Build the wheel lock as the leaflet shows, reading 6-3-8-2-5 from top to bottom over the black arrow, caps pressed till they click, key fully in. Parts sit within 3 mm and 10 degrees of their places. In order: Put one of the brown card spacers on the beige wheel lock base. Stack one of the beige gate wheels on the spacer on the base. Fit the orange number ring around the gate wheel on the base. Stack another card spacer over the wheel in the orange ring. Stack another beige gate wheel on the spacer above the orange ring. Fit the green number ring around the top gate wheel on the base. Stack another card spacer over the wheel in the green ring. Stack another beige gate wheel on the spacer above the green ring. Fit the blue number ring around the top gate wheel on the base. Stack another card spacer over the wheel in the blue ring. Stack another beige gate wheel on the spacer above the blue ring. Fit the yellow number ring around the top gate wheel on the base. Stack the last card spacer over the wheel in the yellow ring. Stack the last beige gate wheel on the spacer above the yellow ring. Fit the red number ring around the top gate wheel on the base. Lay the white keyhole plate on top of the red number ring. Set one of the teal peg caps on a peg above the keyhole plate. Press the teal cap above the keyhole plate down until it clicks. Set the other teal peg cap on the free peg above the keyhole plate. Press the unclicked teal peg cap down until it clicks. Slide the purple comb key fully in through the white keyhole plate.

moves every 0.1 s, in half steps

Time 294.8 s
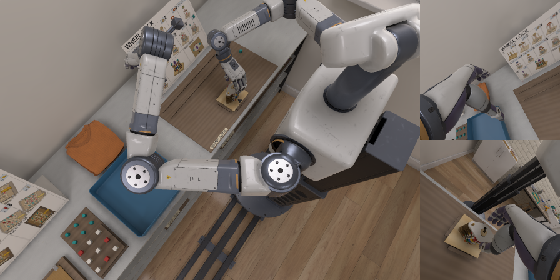C571 R518728398493599490580500440061t515509624i521584625m504585626r488585622l472587609e572662444 L442659368500600500581500441096t515512623i521394624m504394625r487393622l472396602e449647279

R500500500
hold
R500498504500502500500t500507500i500494500m500494499r500494500l500495500
R501490522503514499500t500513500i500488500m500487499r500488500l500489500
R500482548503532499500i500488500m500488500r500488500l500490500
R502480589503558497500t500511500i500489500m500489500r500489500l500490499
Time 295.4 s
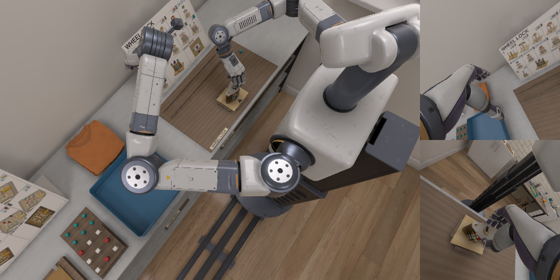C571 R518725404492599493572500430037t515521624i521572626m504572625r488573622l472576610e575661446 L442659368500600500581500441096t515512623i521394624m504394625r487393622l472396602e449647279

R504490624505578494500t500502500i500494500m500495500r500494500l500496500e577482523
R506514654504596491500t500502500m500496500l500496500e583488520
R505544666504604491500t500499500i500499500m500499500l500497500
R503580666502604490500t500505499i500497499m500499499
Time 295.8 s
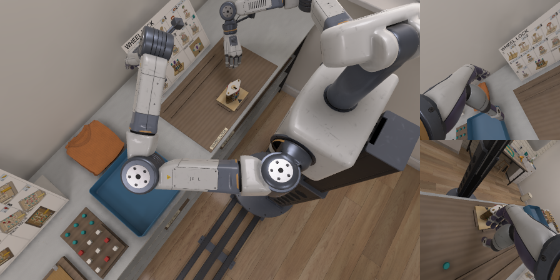C571 R519729432496600499518500402030t516523624i521568626m504568625r488568622l472570609e589660449 L442659368500600500581500441096t515512623i521394624m504394625r487393622l472396602e449647279

R502600652502594490500t500503500i500499500m500499500
R503600620501574492500t500503500i500498500m500499500
R503578582502552496500t500506499i500497499m500498500
R501546542503528499500t499500500i500501500m500501500
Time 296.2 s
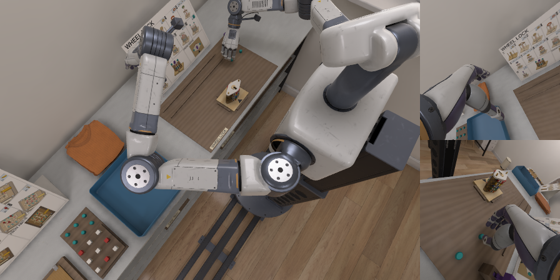C571 R520746454501600500472500404021t516529624i521564625m504566625r488568622l472570609e591667448 L442659368500600500581500441096t515512623i521394624m504394625r487393622l472396602e449647279

Rm500501500
hold
hold
hold
hold
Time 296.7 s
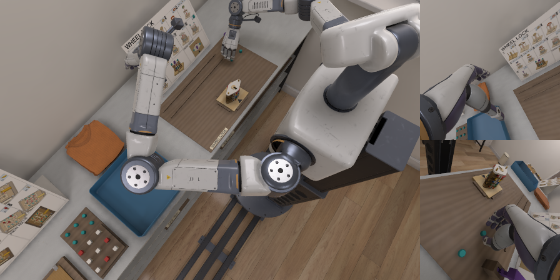C571 R520747454500600501470501405026t515527624i521567625m504567625r488568622l472570609e591669448 L442659368500600500581500441096t515512623i521394624m504394625r487393622l472396602e449647279

R498504499
R496510498497500501500
R496518498e488504497
R498524499
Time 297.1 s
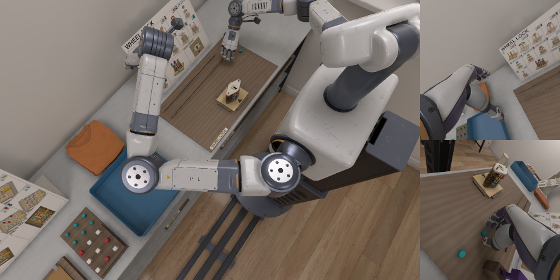C571 R520749454500600500470500405026t515527624i521567625m504567625r488568622l472570609e590669447 L442659368500600500581500441096t515512623i521394624m504394625r487393622l472396602e449647279

R500528500
R500528500
R500522500
R500516500
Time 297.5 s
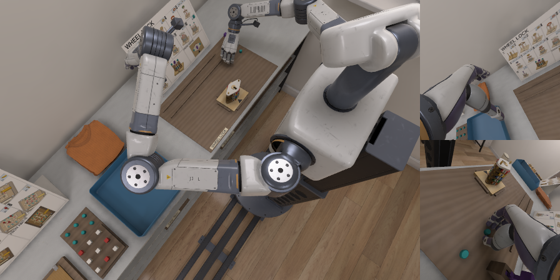C571 R520754454500600500470500405026t515527624i521567625m504567625r488568622l472570609e588671446 L442659368500600500581500441096t515512623i521394624m504394625r487393622l472396602e449647279

hold
hold
hold
R500500500t500504500i500495500m500496500r500494500l500495500
hold
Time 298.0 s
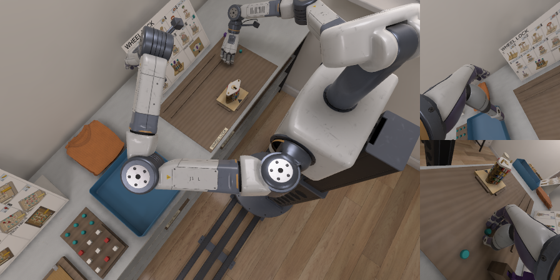C571 R519755454500600500470500405022t515528624i521565625m504565625r488565622l472567609e588672446 L442659368500600500581500441096t515512623i521394624m504394625r487393622l472396602e449647279

Rt500504500i500495500m500495500r500494500l500495500
Rt500504500i500495500m500495500r500494500l500495500
Ri500495500m500495500r500494500l500495500
Rt500504500i500495500m500495500l500495500
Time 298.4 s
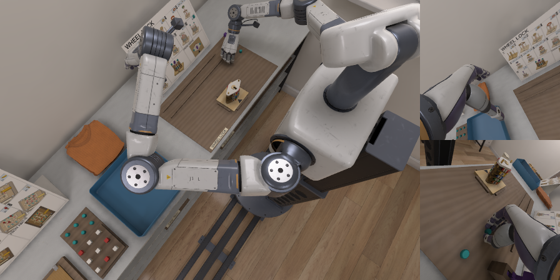C571 R519755454500600500470500405012t515532624i521559626m504559625r488558622l472561609e588672446 L442659368500600500581500441096t515512623i521394624m504394625r487393622l472396602e449647279

Rt500504500i500496500m500495500
Rt500503499i500498499m500500499r500497500l501495500
Rt501507498i500497498m500500499
Rt501511496i500495498m500499499
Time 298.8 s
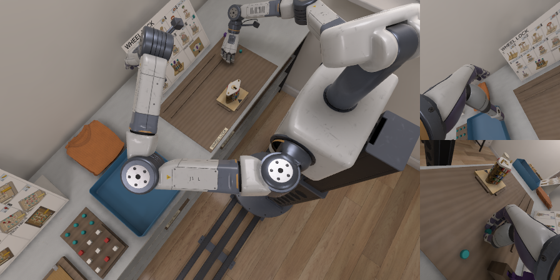C571 R519755454500600500470500405009t515534624i521557625m504559625r488554622l473556609e588672446 L442659368500600500581500441096t515512623i521394624m504394625r487393622l472396602e449647279

Rm500497499
Rt500506498i500496499r500498500
hold
hold
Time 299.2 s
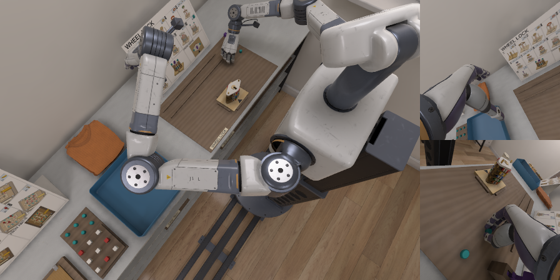C571 R520755454500600500470500405008t515535623i522557625m504559625r488553622l473555609e588672446 L442659368500600500581500441096t515512623i521394624m504394625r487393622l472396602e449647279

R497480481
R495456458
R491420422
R490396390e548446519
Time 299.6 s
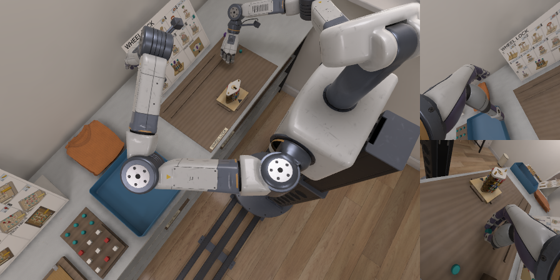C571 R518745445500600500470500405008t515535624i522557625m504559625r488552622l473555609e592668448 L442659368500600500581500441096t515512623i521394624m504394625r487393622l472396602e449647279

R486382360e541442516
R485382342t501506498i499495498m500496498e521448512
R484400331t501508498e499462506
R483426332t501509497i499494498m501495498e477472503
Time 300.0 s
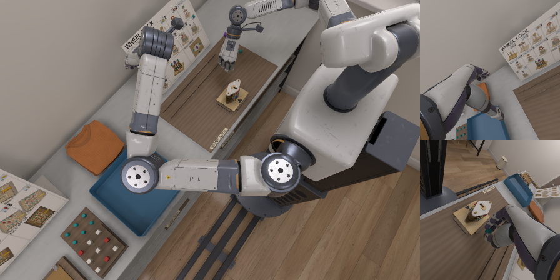C571 R515725415500600500470500405008t515535624i521556625m504559625r488552622l473555609e598658450 L442659368500600500581500441096t515512623i521394624m504394625r487393622l472396602e449647279

R486468345t501509498i499495499e461492498
R486500365498500499500
R490528395
R492536429
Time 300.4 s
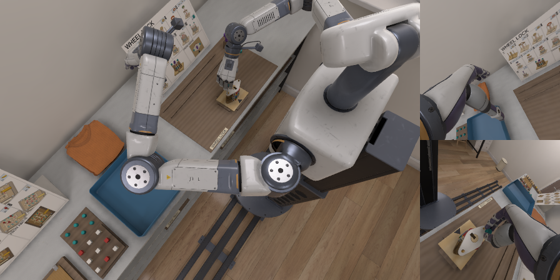C571 R513725392501600500470500405008t515535624i521556626m504559625r488552622l473555609e589658450 L442659368500600500581500441096t515512623i521394624m504394625r487393622l472396602e449647279

R497528463500500500500
R499514487
Rt501506499i500497499m500497499
hold
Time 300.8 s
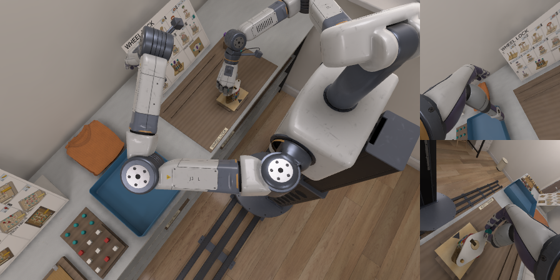C571 R513727389501600500470500405009t515534624i521556626m504559625r488552622l473555609e587661449 L442659368500600500581500441096t515512623i521394624m504394625r487393622l472396602e449647279

Rt501506498
R500500500
hold
hold
